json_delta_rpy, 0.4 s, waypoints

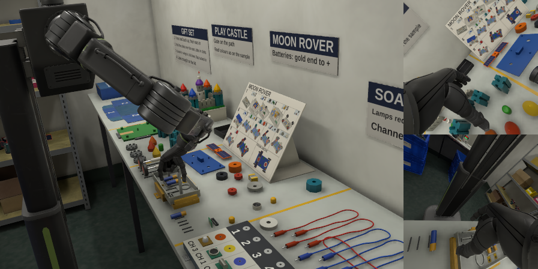R 288 -172 914, -4 -5 -100, -78 62 0, 41, tips 12 3 105, 13 76 105, 5 36 62, -8 34 55, -18 33 50. L 410 357 962, 0 0 -100, -98 18 0, 81, tips 13 10 103, 18 -89 104, 3 -90 105, -11 -90 102, -24 -88 86. Base. Camera 10 -1221 1451, 33 88 -35, 92 -38 -9

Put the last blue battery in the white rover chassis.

{"right": {"position": {"x": -5.9, "y": -28.6, "z": -0.6}, "rotation": {"roll": 1.6, "pitch": -1.4, "yaw": 24.0}, "grip": 0.52, "thumb": {"thumb_x": 0.1, "thumb_y": -0.3, "thumb_z": 0.0}, "index": {"index_x": -0.9, "index_y": -0.4, "index_z": -0.1}, "middle": {"middle_x": 0.0, "middle_y": 0.0, "middle_z": -0.3}, "ring": {"ring_x": 0.0, "ring_y": 0.0, "ring_z": -0.3}, "little": {"little_x": 0.1, "little_y": 0.0, "little_z": 0.1}}, "left": {"position": {"x": 0.0, "y": 0.0, "z": -0.1}}, "base": {"forward": -0.2, "left": 0.1, "turn_left": 0.0}}
